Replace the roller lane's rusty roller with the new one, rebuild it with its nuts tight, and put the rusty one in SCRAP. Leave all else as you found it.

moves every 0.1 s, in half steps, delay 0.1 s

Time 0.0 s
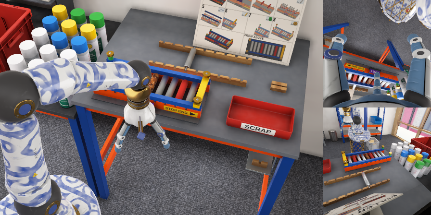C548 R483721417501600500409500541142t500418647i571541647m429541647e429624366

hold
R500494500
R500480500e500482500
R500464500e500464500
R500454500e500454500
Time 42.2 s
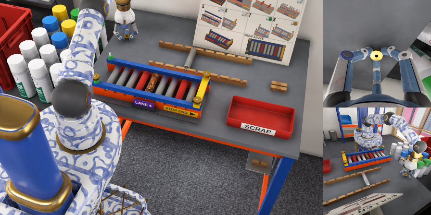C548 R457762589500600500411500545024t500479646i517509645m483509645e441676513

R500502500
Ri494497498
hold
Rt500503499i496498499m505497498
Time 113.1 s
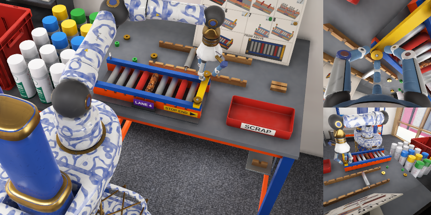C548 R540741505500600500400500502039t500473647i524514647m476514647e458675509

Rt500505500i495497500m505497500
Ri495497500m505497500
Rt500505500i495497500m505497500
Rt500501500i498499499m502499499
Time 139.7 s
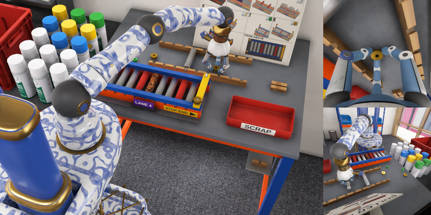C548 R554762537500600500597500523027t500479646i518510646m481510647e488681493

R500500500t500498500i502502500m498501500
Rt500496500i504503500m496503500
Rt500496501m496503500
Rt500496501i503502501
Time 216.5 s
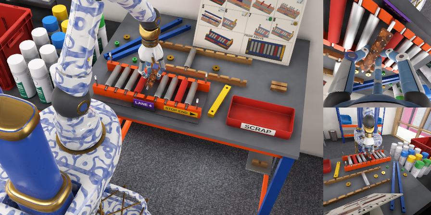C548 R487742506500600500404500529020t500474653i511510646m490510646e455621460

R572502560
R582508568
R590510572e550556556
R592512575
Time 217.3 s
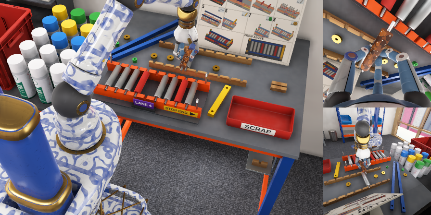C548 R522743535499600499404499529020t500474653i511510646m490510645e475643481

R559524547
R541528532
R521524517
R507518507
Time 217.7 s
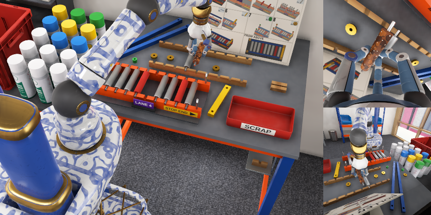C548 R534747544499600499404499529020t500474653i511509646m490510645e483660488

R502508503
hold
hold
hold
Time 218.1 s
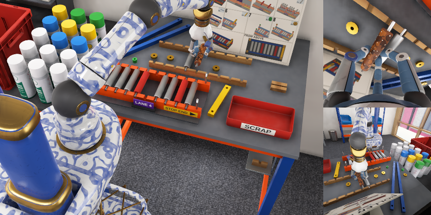C548 R535751546500600500404500529020t500474653i511509646m490510645e484663489

hold
R503516498492498503500
R508532497486496505500
R508532497488496503500
R503520498
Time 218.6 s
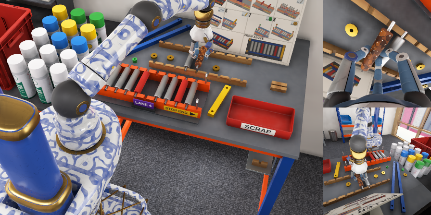C548 R536754546498600495404500528020t500474653i511509646m490510645e485669491

R499514498
R500512500
R500508500
hold
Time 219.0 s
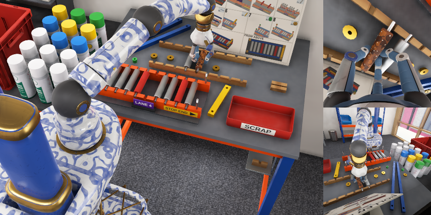C548 R537758545498600492404500527020t500474653i511510646m490510645e486672492

hold
hold
Rt500510498i503500501m496500501
Rt500501500i499500500m501500500
Rt500499500i501500500m499500500
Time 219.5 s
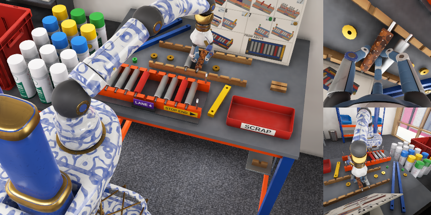C548 R536758545498600492404500527021t500474653i511510646m490510645e486672492

Rt500498499i501499499
Rt500498499i502499499m498499499
Rt500497499i503500500m497500500
Rt500495497i510502500m490503500
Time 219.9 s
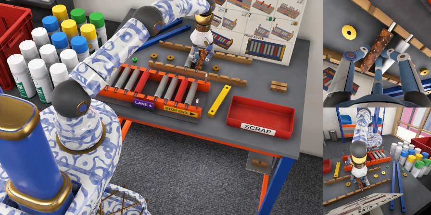C548 R536758545498600492404500527024t500472652i512512646m489512645e486673492

Rt500495496i517505501m482505501
Rt500497496i520506500m481506501
Rt500500498i511503501m490503501
Rt500502498i501500500m495502500
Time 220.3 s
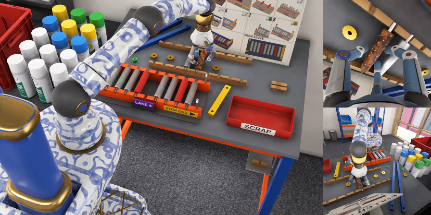C548 R537758545498600492404500527043t500467649i523515646m477515646e486673492

Ri496498500
Rt500502499i495498500m498502500
Rt500501500m499502501
hold
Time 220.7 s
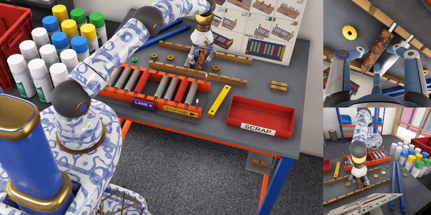C548 R537758545498600492404500527048t500469646i527516646m470516646e486673492

hold
Rm500502501
hold
R499498498
R499492498m501502500
R499484498
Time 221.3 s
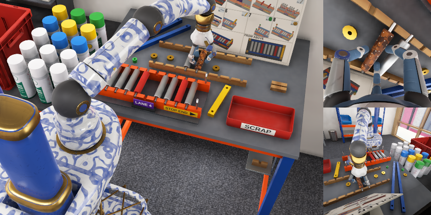C548 R537758545498600493404500527047t500470647i526515646m470516647e486672492

R499476498
R500478500m502499499
Rm503497499
R500498500m503497500
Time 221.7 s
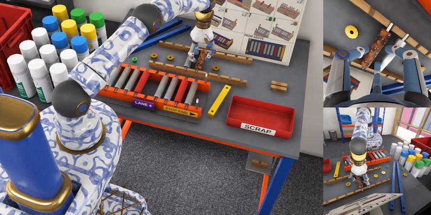C548 R536754545498600493404500527047t500470647i526515646m471518647e486670491

hold
hold
R498490501
R492480503
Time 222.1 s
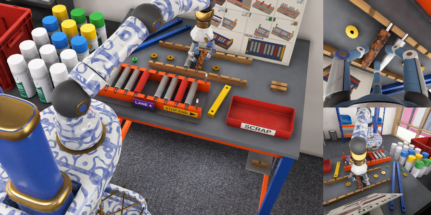C548 R536754545498600492404500527044t500470647i526515646m474515647e486670491

R480480506504502499500
R466488511506502498500
R457494515508502497500
R454496517508502497500
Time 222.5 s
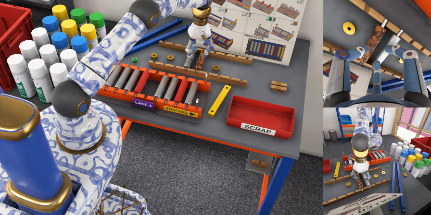C548 R533751546498600495404500528044t500470647i526515646m474515647e483664490

R463500513506502498500
R478502507504500499500
R492502503
hold
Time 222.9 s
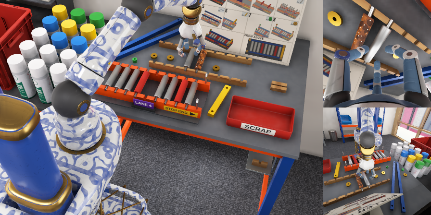C548 R525750549500600499404500529044t500470647i526515646m474515647e479657490

hold
R500500500
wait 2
R501516497
R503530493
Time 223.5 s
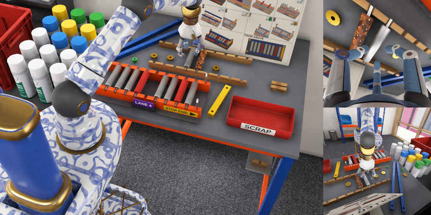C548 R525751549500600500404500529044t500470647i526515646m474515647e479657490

R501532494
R501524497
R500516500
R500512500
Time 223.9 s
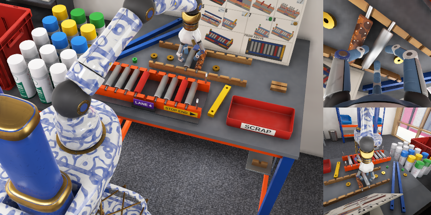C548 R525757548500600500404500529044t500470647i526515646m474515647e480660490

hold
hold
hold
Rt500518500i492495500m508495500
hold
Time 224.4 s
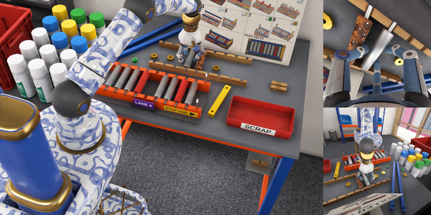C548 R525758548500600500404500529044t500470647i526515646m474515647e480660491

Rt500519499
Rt500528493i493494499m506495498
Rt500532490i491491498m508491497
Rt500537483i489486496m510487495
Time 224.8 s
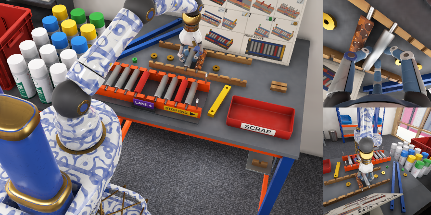C548 R526758548500600500404500529032t500478651i520515648m479515648e480660490

Rt500542473i489481493m512483493
Rt500540474i489477490m513478491
Rt500538474i490473488m514474488
hold
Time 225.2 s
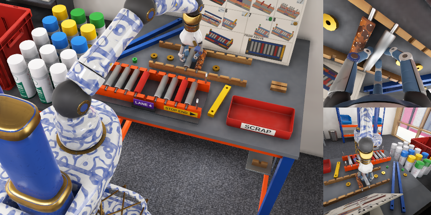C548 R526758548500600500404500529030t500481651i518516648m481516648e480660490

hold
hold
R494490502
R494476502
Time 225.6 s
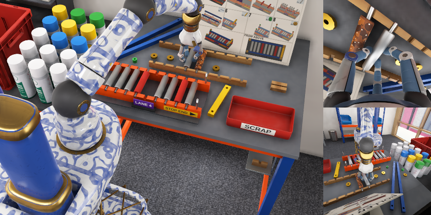C548 R526758548500600500404500529029t500478651i519513647m481513647e480660490

R493454500
R492440496
R489440488t500516492i499494499m500494500
R484446480t500523487i498492498m499491499
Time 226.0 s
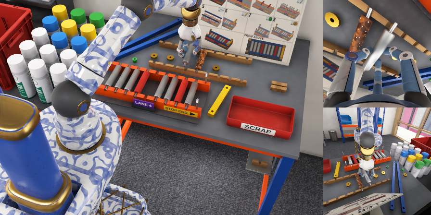C548 R524750548500600500404500529029t500479651i519514647m482514647e479656489

R475458471t500530481i497488497m499488498
R468472464t500535476i496482495m500482496
R456484453t500538473i496475493m502476493e467444472
R446492442t500538473i494471491m504472491e460442466
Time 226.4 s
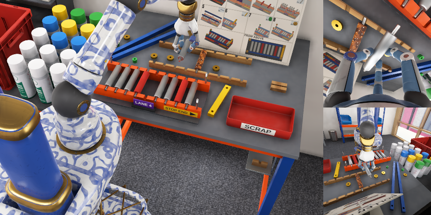C548 R520741542500600500404500529031t500483647i518519648m480518648e474645483

R435496428
R427498417
R422496413
R422498413
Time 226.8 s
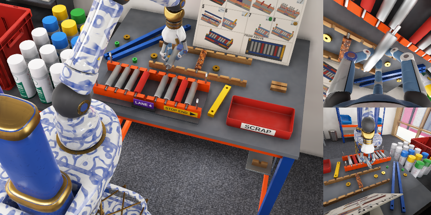C548 R507740527500600501404500529030t500483647i518519648m480517648e466632474

R428500418498502501500
R436504427
R449514443
R464522461
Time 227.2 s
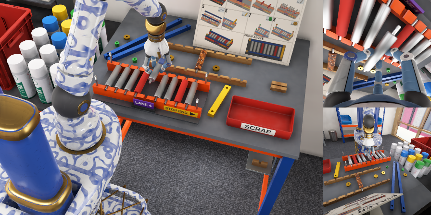C548 R491741510500600501405500530030t500483647i518519648m480517648e456622462

R481522479
R493516493
R499508498
hold
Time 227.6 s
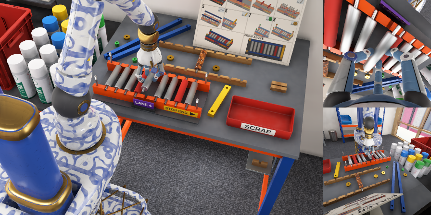C548 R486745504500600500405500530030t500483647i518519648m480517648e455621461

hold
hold
hold
R504516499500496500500
R511532498500492500500
